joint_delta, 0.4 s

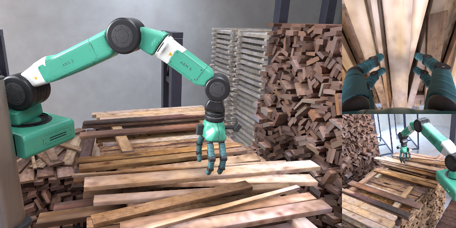R joints 69 57 67 1 58 67, 280 -565 104, -1 4 -100, -72 -69 -3, 67, tips 18 -41 147, 18 42 147, -18 41 147, -18 -41 146. Torso joints 861. Camera -522 -881 542, 83 47 -31, 50 -86 2

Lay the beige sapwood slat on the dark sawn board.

R500518505500476500499t500500500i500500500m500500500r500500500
